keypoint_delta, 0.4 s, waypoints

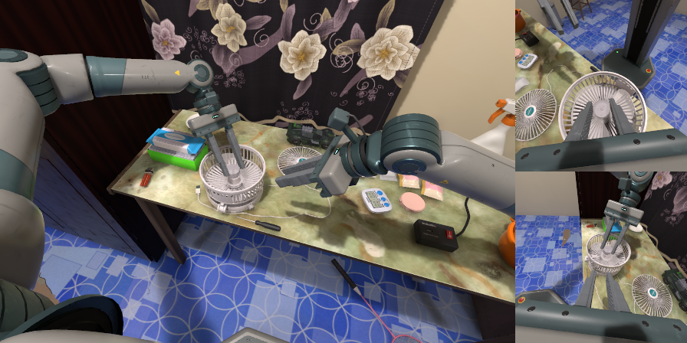R 64 415 353, -60 71 37, 53 0 85, 24. L -70 505 462, 33 82 -47, -82 0 -57, 40. Base. Head 17 48. Camera 609, 0 75 66, 100 0 0

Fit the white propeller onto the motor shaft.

R500501500 L501501499486502494509502510 B500500500
